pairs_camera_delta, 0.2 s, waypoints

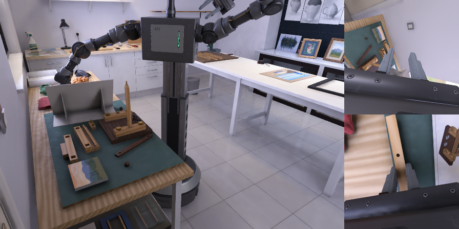R -687 -71 1756, 41 67 62, 53 37 -76, 19. L 136 -425 932, -76 63 -17, -60 -78 -21, 34. Base. Camera 736, 1 -90 -43

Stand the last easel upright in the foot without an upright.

R: position x=+0 y=-11 z=-5 rotation rx=-0.1 ry=+0.0 rz=+0.2 grip=-19 | L: position x=+0 y=+0 z=+0 | base forward=+0 left=+0 turn_left=+0.0
